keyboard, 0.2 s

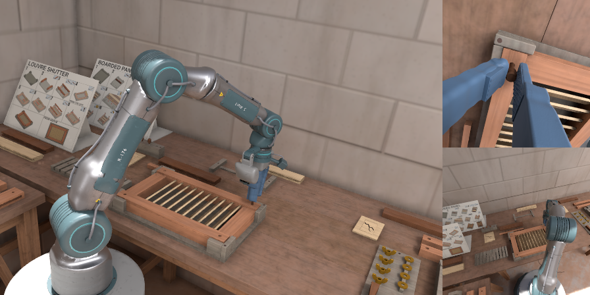R 168 674 1128, -2 100 -2, -50 -3 -87, 12. Base. Camera 761, 4 42 91, 99 -10 0

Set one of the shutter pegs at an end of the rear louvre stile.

> f1 x5
